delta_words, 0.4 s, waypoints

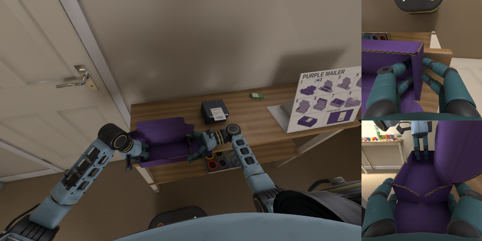R 33 595 292, -95 24 -19, -20 1 98, 112, tips 19 -62 132, 19 69 129, -19 61 132, -19 -61 132. L -185 596 252, 13 98 13, -97 15 -16, 9, tips 18 7 130, 19 -18 130, -19 -18 130, -19 7 130. Base. Head -12 53. Camera 1424, 0 80 60, 100 0 0

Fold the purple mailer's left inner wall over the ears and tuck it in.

R left 1 tipaway 0 close 12t500508502i500489504m500483503r500515503 L right 1 down 5 away 1 tipnear 2 tipleft 8 close 9t500487492i500521491m500522490r500478487 B500500500
